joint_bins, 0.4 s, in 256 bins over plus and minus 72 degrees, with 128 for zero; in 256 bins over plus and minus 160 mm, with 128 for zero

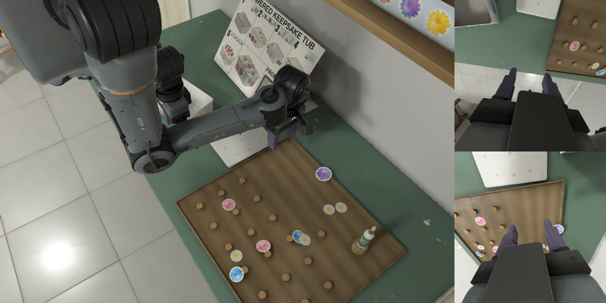R joints -4 -8 16 108 -28 -103 -79, 390 -276 147, 0 0 -100, 100 0 0, 58. L joints -12 -7 -57 111 -36 -115 84, 154 -115 213, 0 0 -100, -9 -100 0, 56. Torso joints 607. Base. Camera -90 -682 923, 34 48 -81, 80 -60 -1

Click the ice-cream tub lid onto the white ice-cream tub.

126 136 115 122 111 140 111 157 134 138 124 123 127 146 136 151 128 128 128 128
